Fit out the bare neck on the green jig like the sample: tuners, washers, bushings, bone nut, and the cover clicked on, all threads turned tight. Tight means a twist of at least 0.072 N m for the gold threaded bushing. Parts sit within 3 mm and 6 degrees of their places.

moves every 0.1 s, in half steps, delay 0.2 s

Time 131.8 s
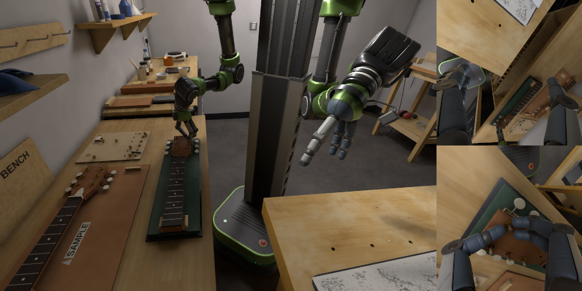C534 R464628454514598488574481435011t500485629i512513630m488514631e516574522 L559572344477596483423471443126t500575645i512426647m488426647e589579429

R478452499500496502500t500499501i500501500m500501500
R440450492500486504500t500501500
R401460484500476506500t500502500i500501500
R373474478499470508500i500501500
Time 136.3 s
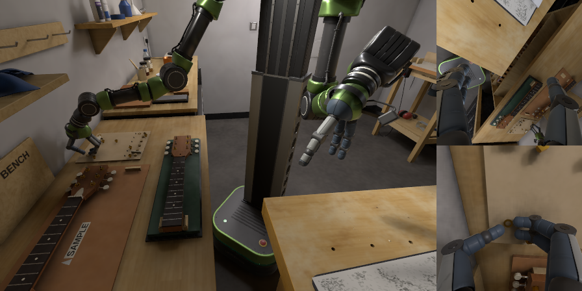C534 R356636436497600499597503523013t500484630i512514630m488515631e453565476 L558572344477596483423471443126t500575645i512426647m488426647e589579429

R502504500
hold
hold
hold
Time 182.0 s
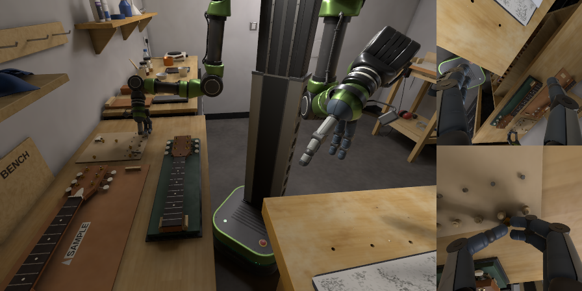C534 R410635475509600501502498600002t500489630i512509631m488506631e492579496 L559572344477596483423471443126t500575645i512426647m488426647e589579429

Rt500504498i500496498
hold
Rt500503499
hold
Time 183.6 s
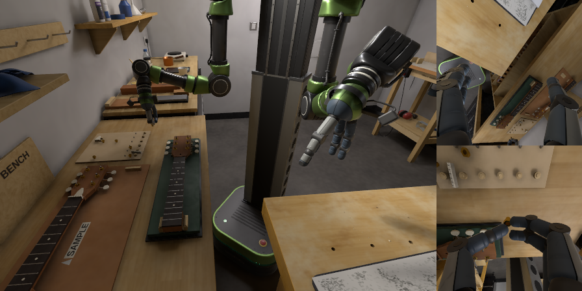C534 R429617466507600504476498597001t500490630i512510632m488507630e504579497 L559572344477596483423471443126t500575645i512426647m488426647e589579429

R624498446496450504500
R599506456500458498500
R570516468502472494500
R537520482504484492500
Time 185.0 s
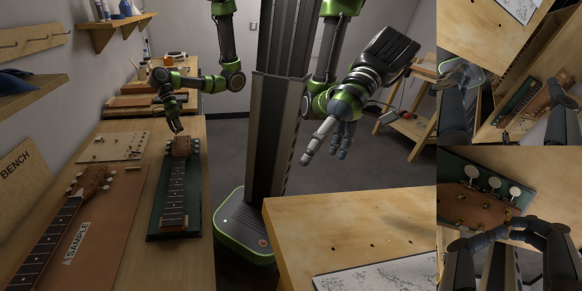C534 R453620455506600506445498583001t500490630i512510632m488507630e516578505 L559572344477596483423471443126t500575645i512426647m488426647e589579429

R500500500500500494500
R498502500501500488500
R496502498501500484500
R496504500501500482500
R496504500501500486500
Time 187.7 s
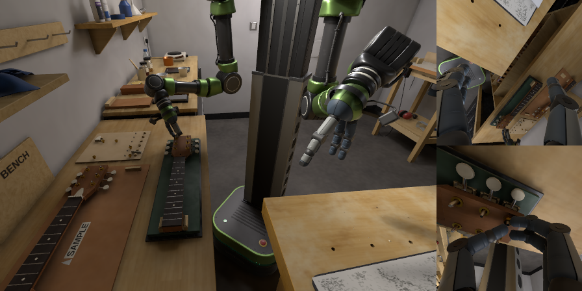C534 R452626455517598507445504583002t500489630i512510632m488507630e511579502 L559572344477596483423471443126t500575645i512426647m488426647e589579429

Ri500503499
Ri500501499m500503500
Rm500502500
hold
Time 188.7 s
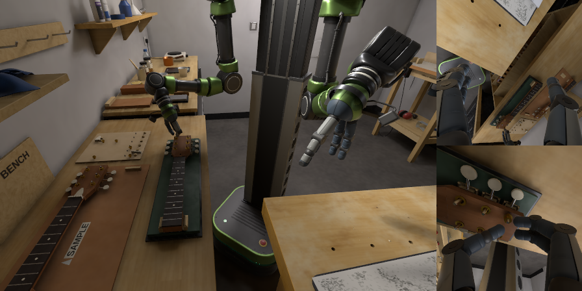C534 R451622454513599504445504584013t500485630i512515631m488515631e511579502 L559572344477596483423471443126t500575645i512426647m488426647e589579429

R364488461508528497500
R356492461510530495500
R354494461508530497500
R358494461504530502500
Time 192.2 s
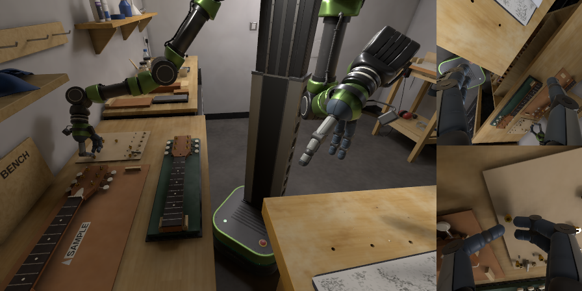C534 R368633431508600502502498600013t500485630i512515631m488515631e444559476 L558572344477596483423471443126t500575645i512426647m488426647e589579429

R502512502500502500500
R502508502
hold
R502500500
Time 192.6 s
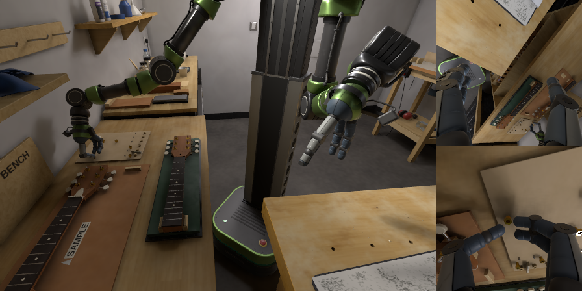C534 R368635431509600502502498600013t500485630i512515631m488515631e443558476 L558572344477596483423471443126t500575645i512426647m488426647e589579429

hold
Rt500505500i500495500m500495500
hold
Rt500505500i500495500m500495500
Rt500506500i500495500m500495500
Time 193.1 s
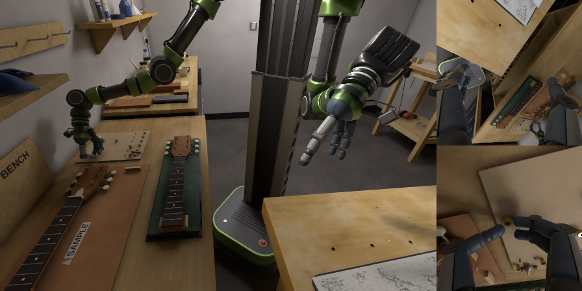C534 R368635431509600502503498600011t500486630i512514631m488514631e442558476 L558572344477596483423471443126t500575645i512426647m488426647e589579429

Rt500501500i500499500m500495500
Rt500501499m500498500
Rt500502498i500496498m500500499
Rt500503498m500500499
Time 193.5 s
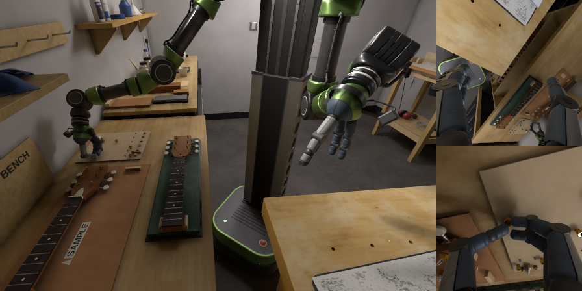C534 R368635431509600502503498600001t500491630i512510632m488507631e442558476 L558572344477596483423471443126t500575645i512426647m488426647e589579429

Rt500504498i500496498
hold
hold
R502478502t500503499
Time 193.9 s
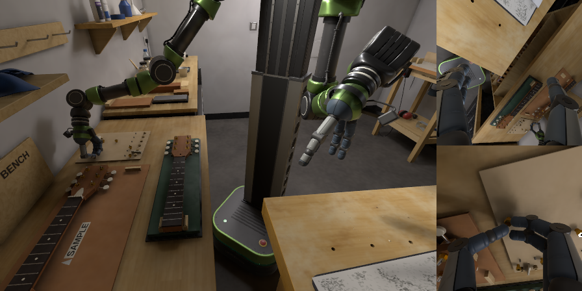C534 R368635431509600502503498600001t500491629i512511632m488507630e442558476 L558572344477596483423471443126t500575645i512426647m488426647e589579429

R502452502
R504414500
R514390501500498500500
R552402503500496500500
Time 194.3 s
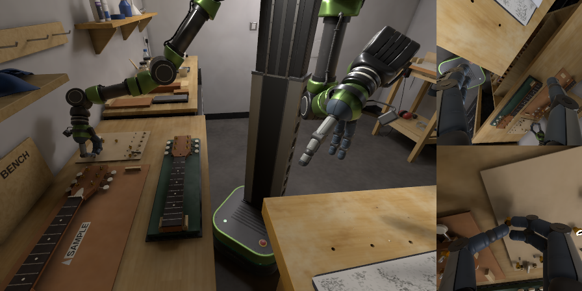C534 R368632431509600502503498600000t500491630i512511632m488507630e444559477 L558572344477596483423471443126t500575645i512426647m488426647e589580429

R596432504500492500500
R630466506500490500500
R646484507500488498500
R652492508500486498500
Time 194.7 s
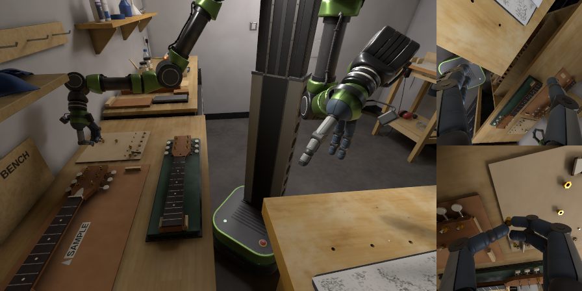C534 R376618431508600502500498600000t500491630i512511632m488507630e455567479 L558572344477596483423471443126t500575645i512426647m488426647e589580429

R652494508500486498500
R652496506500486498500
R652496508500488498500
R652496508500488498500
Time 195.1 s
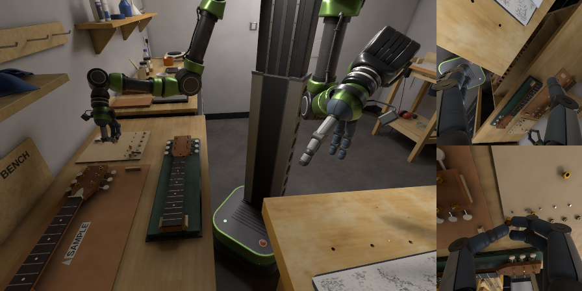C534 R399616432508600502493498600000t500491630i512511632m488507630e473575484 L559572344477596483423471443126t500575645i512426647m488426647e589579429

R652494508500488498500
R650494507500486498500
R650496507500486498500
R648496509500486500500
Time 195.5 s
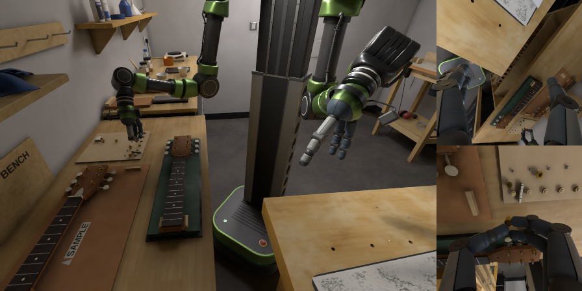C534 R423615433508600503486498599000t500491630i512511632m488507630e491579492 L559572344477596483423471443126t500575645i512426647m488426647e589579429

R644498509500488500500
R620508508500490498500
R590520506500492498500
R554526505
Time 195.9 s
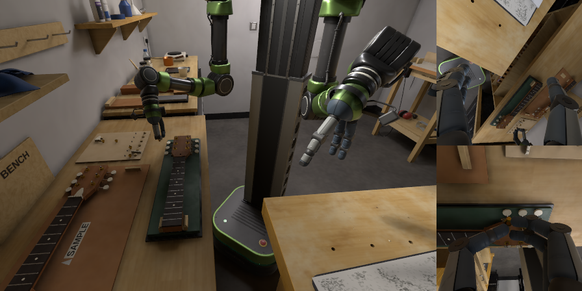C534 R446615434508600504479498598000t500491630i512511632m488507630e506579502 L559572344477596483423471443126t500575645i512426647m488426647e589579429

R526524504
R508518502
hold
R502506502
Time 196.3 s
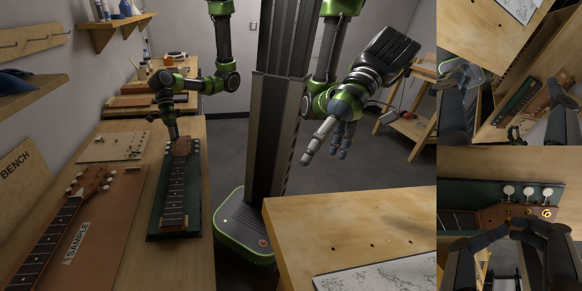C534 R455619434508600504476498597000t500491630i512511632m488507630e509578506 L559572344477596483423471443126t500575645i512426647m488426647e589579429

R502502502498500500500
hold
hold
hold
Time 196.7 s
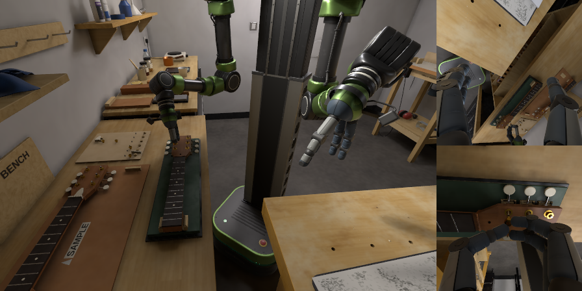C534 R455620434508600504476498597000t500491630i512511632m488507630e510578506 L559572344477596483423471443126t500575645i512426647m488426647e589579429

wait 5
R500500504
hold
hold
hold
hold
R498502502498500496500
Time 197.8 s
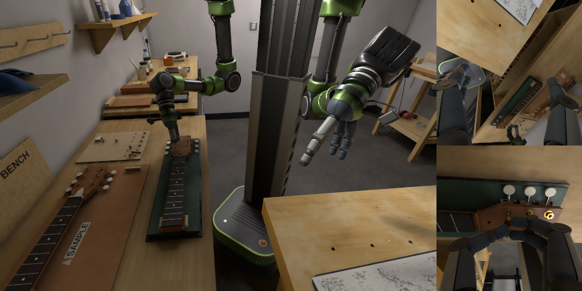C534 R455620434509600504476499597000t500491630i512511632m488507630e510578506 L559572344477596483423471443126t500575645i512426647m488426647e589579429

R496506502495500490500i500495497
R496508502
R498508502
R500506502
R500506502
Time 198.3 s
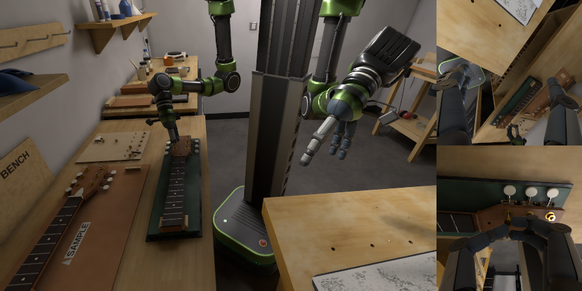C534 R455621434513599502476502597000t500491630i512511632m488507630e509579505 L559572344477596483423471443126t500575645i512426647m488426647e589579429

R502506502
R502508502
R502510502
R502514504
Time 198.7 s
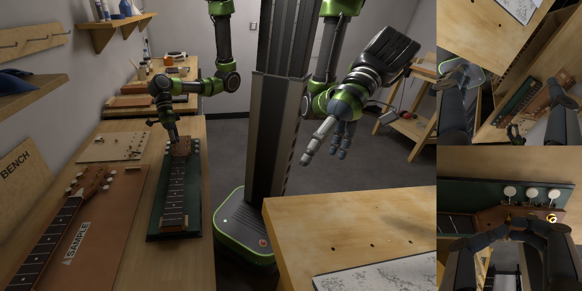C534 R455622434513599501477502597000t500491630i512511631m488507630e509579505 L559572344477596483423471443126t500575645i512426647m488426647e589579429

R502518504
R502520504
R500522504t500501501
R500524506t500502500i500494498
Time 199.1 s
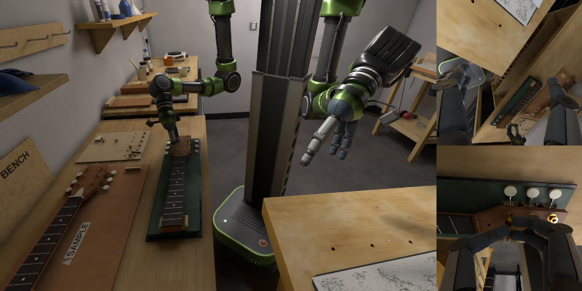C534 R455623434513599501476502597000t500492628i512512632m488507630e509579505 L559572344476596483423471443126t500575645i512426647m488426647e589579429

hold
hold
hold
hold
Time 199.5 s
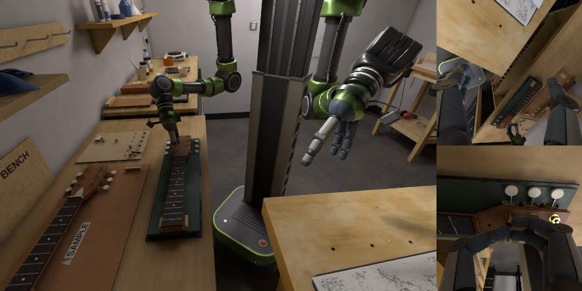C534 R455623434512599500476503597000t500493626i512512631m488507630e510578505 L559572344476596483423471443126t500575645i512426647m488426647e589579429

hold
R498514506
R500508504
R500504504
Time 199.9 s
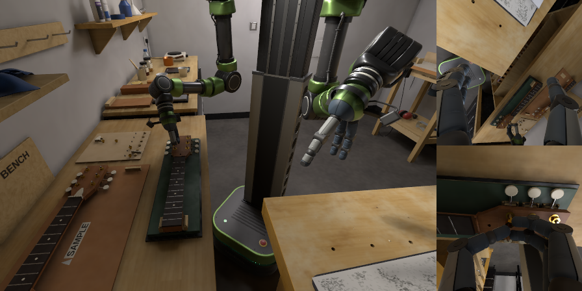C534 R455623434512599500476503597000t500493626i512512631m488507630e510579505 L559572344476596483423471443126t500575645i512426647m488426647e589579429

R500500502
R500498502
R500496502
hold
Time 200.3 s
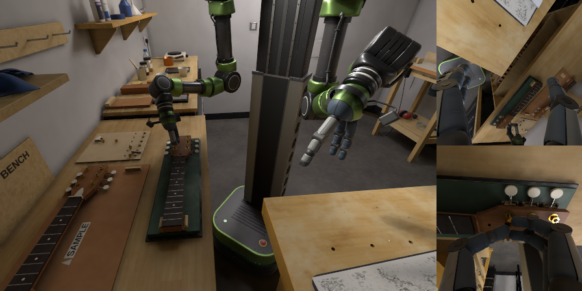C534 R455623434513599501476502597000t500492628i512511631m488507630e510579505 L559572344477596483423471443126t500575645i512426647m488426647e589580429

hold
Ri500498499
Ri500498500
hold
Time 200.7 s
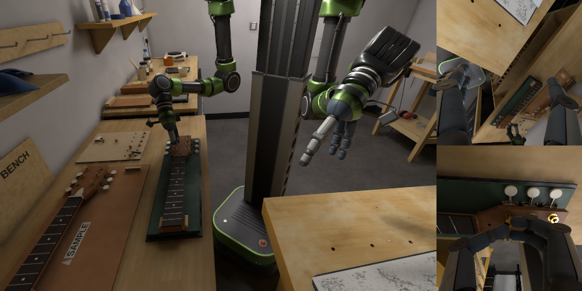C534 R455622434513599501476502597000t500492629i512510631m488507630e509579505 L559572344477596483423471443126t500575645i512426647m488426647e589580429

hold
R500498502
R502496502
R504496500
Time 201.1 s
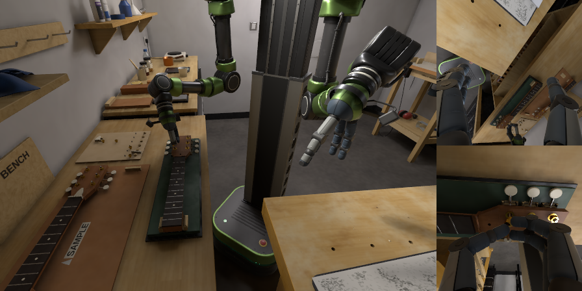C534 R455622434513599501476502597000t500492629i512511632m488507630e509579505 L559572344477596483423471443126t500575645i512426647m488426647e589579429

R508498501
R508498501
hold
hold
